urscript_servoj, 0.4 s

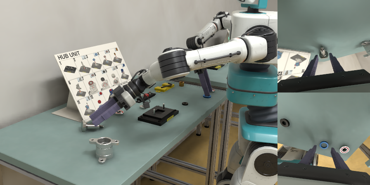R joints 96 69 -117 135 -83 80 -110, 216 -255 31, -35 5 -93, -13 -99 0, 64. L joints 81 35 -109 96 24 -82 113, 624 276 41, 69 44 -57, -53 85 0, 48. Torso joints 383. Base. Camera 182 1353 531, 23 -92 -31, -97 -25 2
servoj([1.6775, 1.2019, -2.0399, 2.3501, -1.4504, 1.3922, -1.9211]) # right
rq_move(128) # right
servoj([1.4193, 0.6116, -1.9071, 1.6839, 0.4255, -1.4386, 1.9677]) # left
rq_move(159) # left
set_torso([0.383])
set_base([0.000, 0.000, 0.0000])

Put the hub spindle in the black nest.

servoj([1.3827, 0.5900, -1.9287, 1.6448, 0.3963, -1.4144, 2.0002]) # left
set_base([0.000, 0.000, 0.0001])
